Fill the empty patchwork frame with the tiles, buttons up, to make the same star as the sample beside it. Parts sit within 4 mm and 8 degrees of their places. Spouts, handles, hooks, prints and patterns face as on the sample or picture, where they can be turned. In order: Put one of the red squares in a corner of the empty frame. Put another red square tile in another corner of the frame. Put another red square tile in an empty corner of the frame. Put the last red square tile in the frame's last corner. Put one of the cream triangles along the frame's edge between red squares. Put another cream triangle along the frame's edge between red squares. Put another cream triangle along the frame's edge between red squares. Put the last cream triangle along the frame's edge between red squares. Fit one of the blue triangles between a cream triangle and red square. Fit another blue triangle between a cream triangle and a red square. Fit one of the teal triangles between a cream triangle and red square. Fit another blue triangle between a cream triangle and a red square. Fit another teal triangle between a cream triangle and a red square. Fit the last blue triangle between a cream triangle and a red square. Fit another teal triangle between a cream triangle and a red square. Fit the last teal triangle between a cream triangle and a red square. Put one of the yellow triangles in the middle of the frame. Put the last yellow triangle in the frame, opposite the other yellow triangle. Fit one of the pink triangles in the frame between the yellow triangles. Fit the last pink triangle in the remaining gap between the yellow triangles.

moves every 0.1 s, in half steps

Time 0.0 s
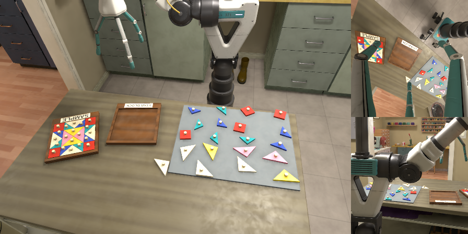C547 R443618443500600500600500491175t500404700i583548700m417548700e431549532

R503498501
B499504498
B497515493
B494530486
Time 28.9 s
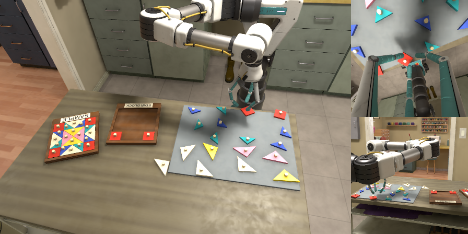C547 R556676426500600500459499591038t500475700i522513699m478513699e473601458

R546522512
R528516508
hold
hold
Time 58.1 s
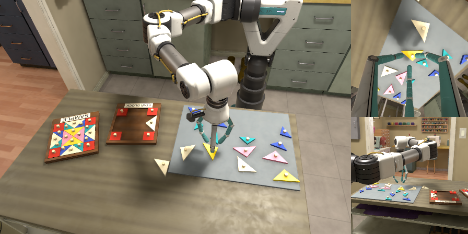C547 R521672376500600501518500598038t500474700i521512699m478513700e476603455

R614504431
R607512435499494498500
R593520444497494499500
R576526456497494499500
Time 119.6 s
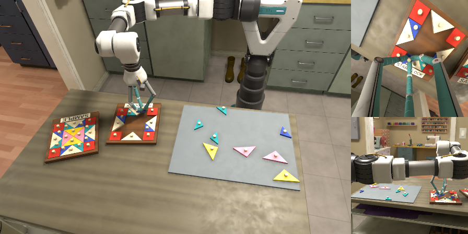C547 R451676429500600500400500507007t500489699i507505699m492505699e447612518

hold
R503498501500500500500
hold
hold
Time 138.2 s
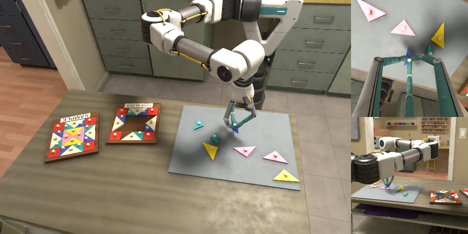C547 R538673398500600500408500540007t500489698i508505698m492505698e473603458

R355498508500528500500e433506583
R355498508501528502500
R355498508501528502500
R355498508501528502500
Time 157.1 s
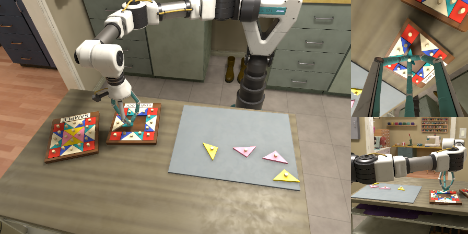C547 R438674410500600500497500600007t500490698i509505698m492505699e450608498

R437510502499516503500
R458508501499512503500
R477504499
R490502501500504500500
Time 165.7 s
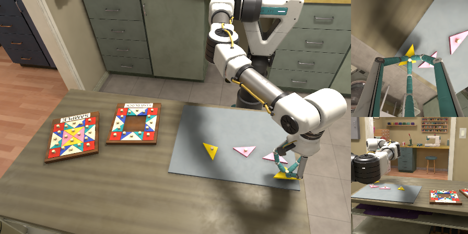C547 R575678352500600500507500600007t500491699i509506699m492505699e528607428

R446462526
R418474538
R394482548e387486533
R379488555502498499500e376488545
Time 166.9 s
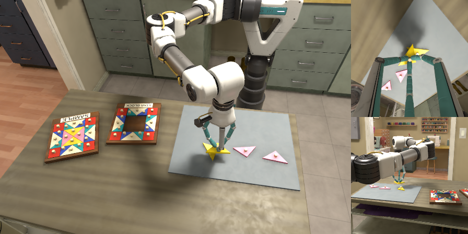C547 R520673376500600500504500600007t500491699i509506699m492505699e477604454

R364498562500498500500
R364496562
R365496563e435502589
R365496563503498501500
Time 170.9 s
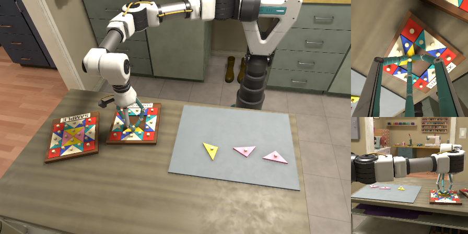C547 R443682409500600500499500600012t500488699i511506699m490506699e450611499

Rt500498500i503502500m497502500
hold
R503492501t500496500i505503500m494503500
R503480503t500489500i511506500m488507500
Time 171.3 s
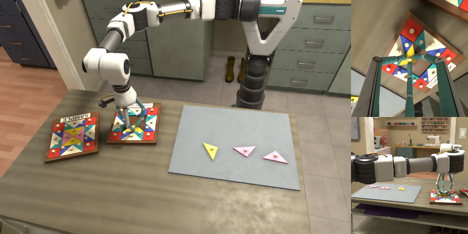C547 R443681409500600500499500600022t500484699i516509699m485509699e450611499

R504468501i509505500m490505500e501486497
R510458499t500494500i504502500m495502500
R525458492
R546462485
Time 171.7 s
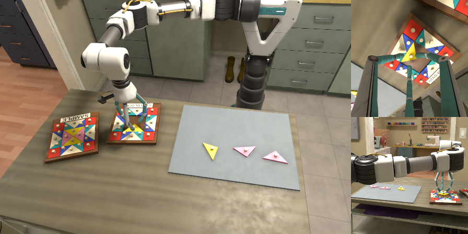C547 R445676408500600500499500600038t500475699i523513699m478513699e450608498

R570470477
R594478467
R615484460
R630490453
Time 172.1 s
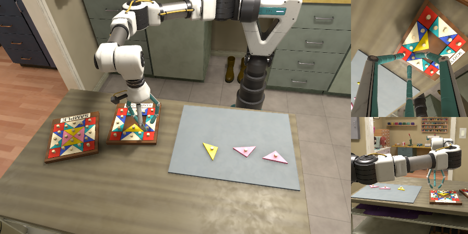C547 R460672403499600500499500600038t500475699i522513699m478513699e452607493

R636494453
R637498450e531490429
R637498450
R637496450
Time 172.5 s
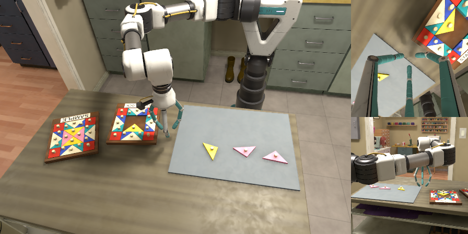C547 R481672394499600500499500600038t500475699i522513699m478513699e457605482

R638498452
R638498452
R634502454
R625512457
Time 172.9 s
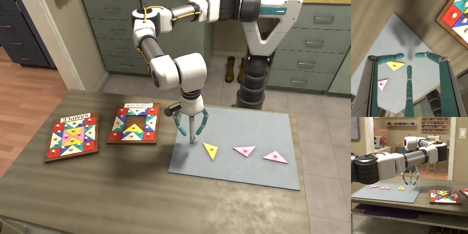C547 R503673386499600500499500600038t500475699i522513699m478513699e464604468

R608522462
R587528469
R565526479499500498500e532506462
R544522486e518506479
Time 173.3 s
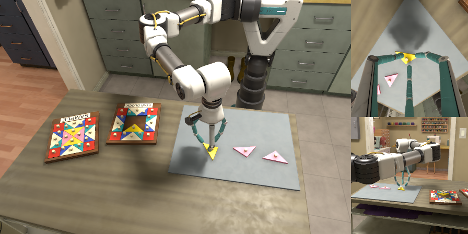C547 R516677381500600500499500600038t500475699i522513699m478513699e472605459

R527514493
hold
hold
hold
hold
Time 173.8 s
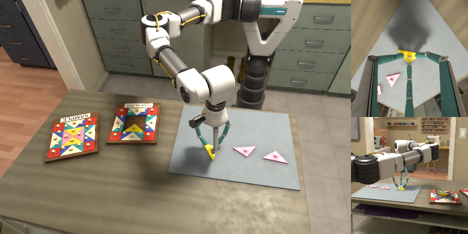C547 R519679380500600500499500600038t500475699i522513699m478513699e473606457

R503508501t500504500i495498500m504498500
R503518501t500510500i491495500m509495500
R503522501t500511500i490494500m510495500
R503518501t500510500i491494500m510494500
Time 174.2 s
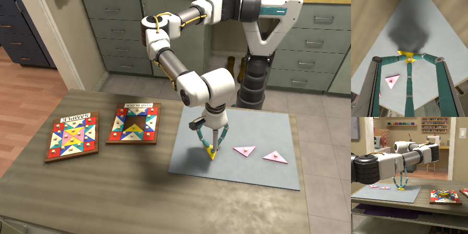C547 R519682380500600500499500600016t500486699i513507699m487508699e473607457

R503510501t500503500i495497499m504498499
Ri499500500m501500500
Rt500501500i499500500m501500500
Rt500505499i494497498m506496498
Ri493496498m507495498
Rt500505498i493496497
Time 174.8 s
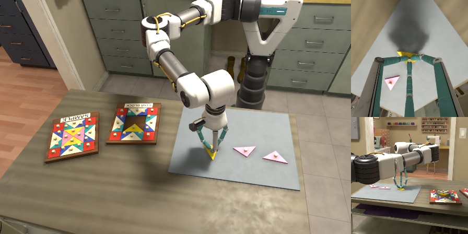C547 R519683380500600500499500600007t500490699i509505699m491505699e473607457

Rm507496497
Rt500505498i492496497m508496497
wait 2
R503486501
R503472503
R501458504500508500500
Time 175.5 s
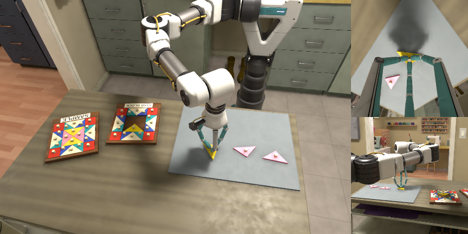C547 R519681380500600500499500600007t500490699i509505699m491505699e473607457

R496454506500518500500
R483458512500530500500
R470464518500540500500
R454472528500548500500
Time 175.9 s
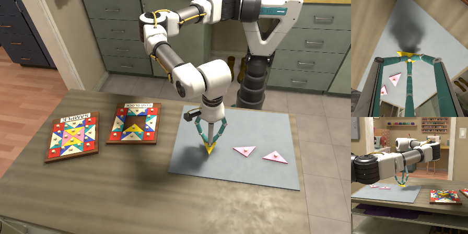C547 R515674382501600500516500599007t500490699i509505699m491505699e472604459

R442480536501552502500
R432488542501552502500
R428494545501552502500
R425496546500552500500
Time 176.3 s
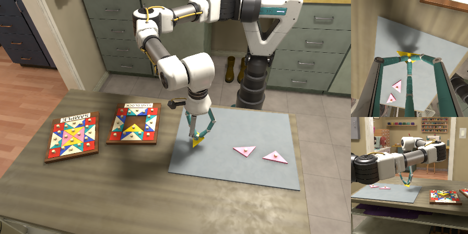C547 R504673388500600500543500590007t500490699i509505699m491505699e466604467

R425496546500552500500
R424496544500552500500
R424496544501552502500
R425498546501552502500
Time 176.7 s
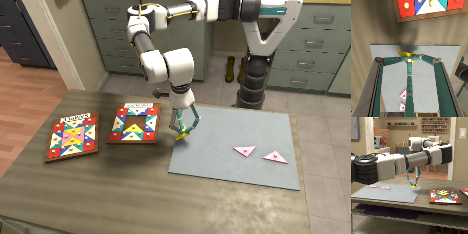C547 R492673395500600500568500574007t500490699i509505699m491505699e459605477

R425498546501552502500e469504561
R425498546500552500500e471502564
R425496546500550500500
R425496546500550500500
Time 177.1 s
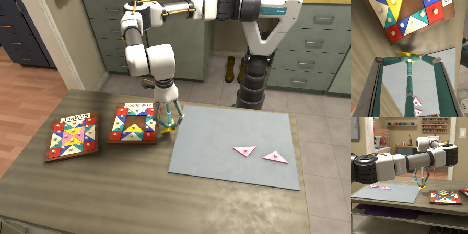C547 R479673403500600500586500552007t500490699i509505699m491505699e454605487

R425498546500552500500
R425498546500552500500
R424496544501552502500
R425496546501552502500
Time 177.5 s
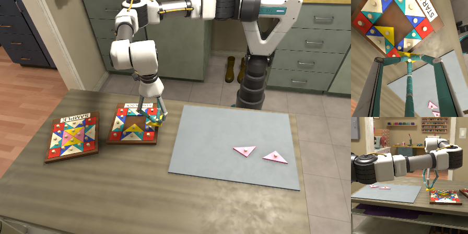C547 R466673410500600500597500525007t500490699i509505699m491505699e451606496

R424496544501552502500
R425498546500552500500
R426498545500552500500
R430502542500552500500
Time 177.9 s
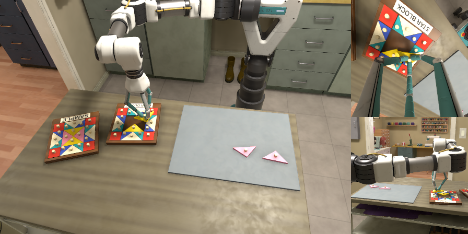C547 R454673417500600500600500496007t500490699i509505699m491505699e449608505

R437506538501550502500
R449510531501548502500
R460512526501546502500
R473510520500536500500
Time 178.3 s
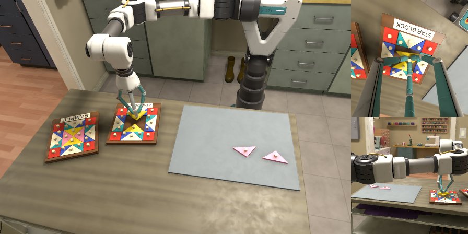C547 R445675422500600500595500469007t500490699i509505699m491505699e448609510

R483508512500526500500
R494504506500514500500
hold
hold
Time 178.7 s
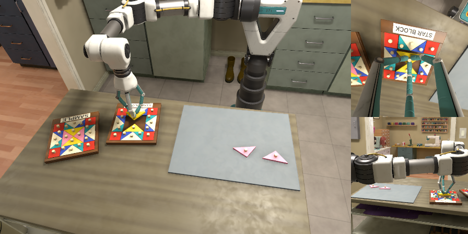C547 R443676423500600500592500461007t500490699i509505699m491505699e448610512

hold
R503506503500504500500
R503514501500506500500
R503520501500506500500
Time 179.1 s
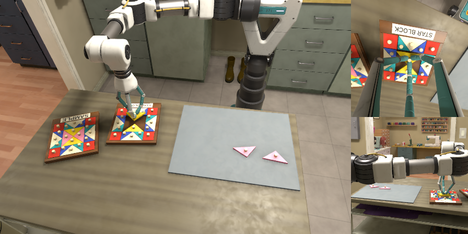C547 R443678423500600500591500459007t500490699i509505699m491505699e448610512

R503520501
R503518503
R504514505
R504508505
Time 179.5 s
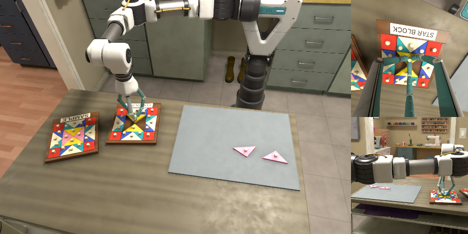C547 R443681423500600500591500458007t500490699i509505699m491505699e447611512

R503504503
R503502501
hold
hold
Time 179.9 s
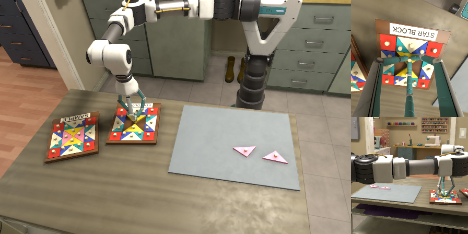C547 R443682423500600500591500458007t500490698i509505699m491505699e447611512

hold
Rt500503499i495497498m506497498
Rt500501500i498499500m502499500
Rt500499500i500501500m499500500
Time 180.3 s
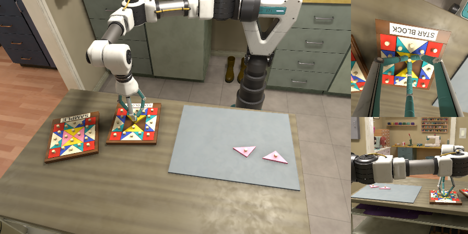C547 R443682423500600500591500458008t500489699i509505699m491505699e447611512

Rt500499500i501501500m499501500
Rt500498500i502501500m498501500
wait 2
Rm499501500
R503490503t500495500i505503500m494503500
R503480503t500489500i511507500m489506500e500490500
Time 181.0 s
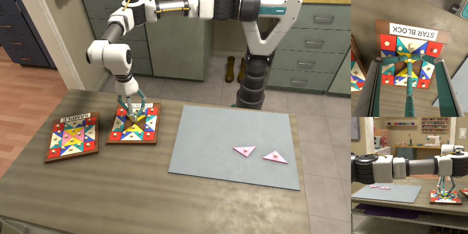C547 R443682423500600500591500458016t500485699i512507699m487507699e447611512

R504468501t500490500
R510460499
R525458492t500498500
R546462485500498500500
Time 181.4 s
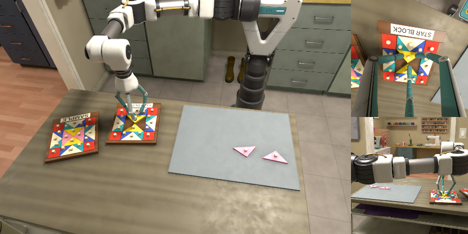C547 R445676423500600500591500458037t500475699i522513699m478512699e448609512

R572470474m500500501
R596478464
R614486456500498500500
R627492452500498500500e514488434
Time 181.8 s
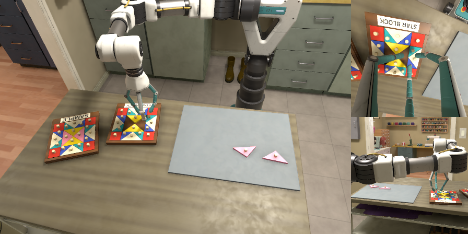C547 R457673417500600500591500459038t500475699i522513699m478513700e449608506

R635494449e519484429
R639496448500498500500
R639496448500498500500
R639498448500496500500
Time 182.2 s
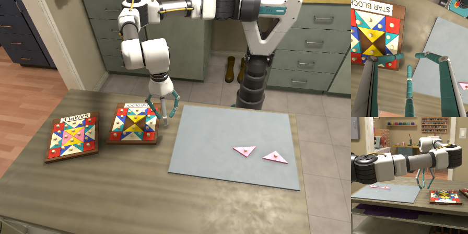C547 R479672409500600500592501460037t500475699i522513699m478513700e452605493

R637498449
R637498449
R637498449499498498500e546490411
R639498448e554488408
